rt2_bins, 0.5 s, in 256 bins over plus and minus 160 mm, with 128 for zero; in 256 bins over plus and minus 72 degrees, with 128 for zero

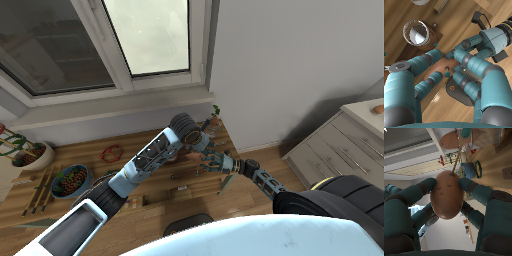R 372 -152 181, 47 88 0, -20 11 -97, 27, tips 19 -22 130, 19 21 130, -19 20 130, -19 -20 130. L 390 -144 287, 20 -36 -91, -85 -53 2, 15, tips 19 15 131, 19 -16 131, -19 -16 131, -19 16 131. Base. Camera 126 -22 766, 60 -17 -78, -27 -96 0

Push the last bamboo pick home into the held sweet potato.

0 128 128 128 128 128 128 229 128 128 128 129 128 128 129 128 128 129 128 127 128 128 128 128 128 128 226 128 127 128 128 130 128 128 130 128 128 126 128 128 128 128
